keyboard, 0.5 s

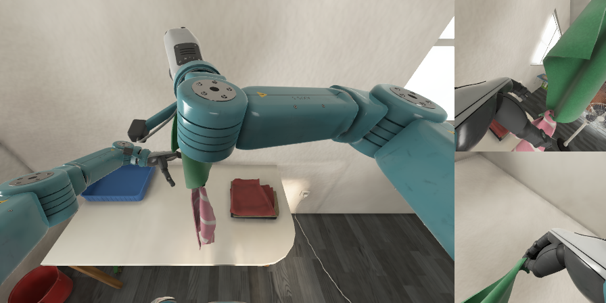R -89 110 364, -21 53 82, -14 -85 51, 0, tips 15 46 121, 22 55 126, 6 54 124. L -155 468 399, 70 42 -58, -64 0 -77, 90, tips 15 6 124, 21 -100 125, 4 -99 125. Base. Head 0 42. Camera 1011, 0 67 74, 100 0 0

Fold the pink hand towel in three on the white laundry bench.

-
